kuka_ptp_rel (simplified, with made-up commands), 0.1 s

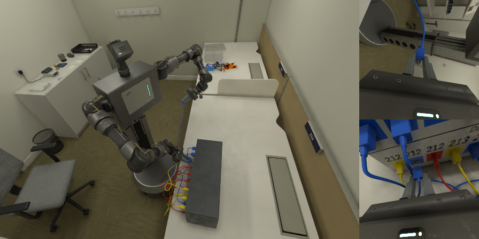R joints 69 4 -132 100 -5 -63 -60, 469 35 47, 63 35 -69, 49 -87 0, 20. L joints 75 93 -122 112 -59 48 -113, 131 403 195, -35 -83 -43, -29 -34 89, 20. Torso joints 808. Base. Camera 924 -430 1127, -51 49 -71, 75 66 -9

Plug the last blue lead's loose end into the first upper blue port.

R: PTP_REL {A1 -0.09, A2 0.07, A3 0.12, A4 0.01, A5 0.05, A6 -0.02, A7 -0.21}
R: GRIP(0.0)
L: GRIP(0.0)
